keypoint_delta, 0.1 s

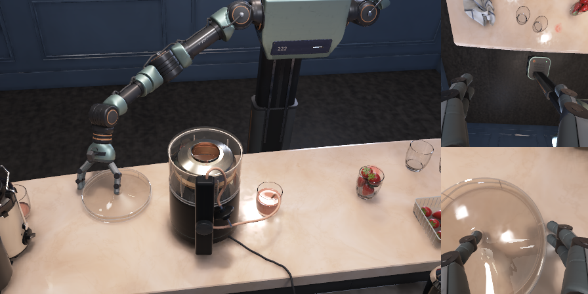R -355 1088 1063, -8 86 -51, -98 3 20, 103, tips 0 -61 146, 12 59 147, -12 60 147. L 854 602 1450, 0 100 0, -99 0 -15, 126, tips 0 75 145, 12 -74 147, -12 -74 147. Camera 1119, 2 65 76, 100 -4 0

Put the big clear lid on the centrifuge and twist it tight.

R500500500505500500496500502t500500500i500500500m500500500 L500500500
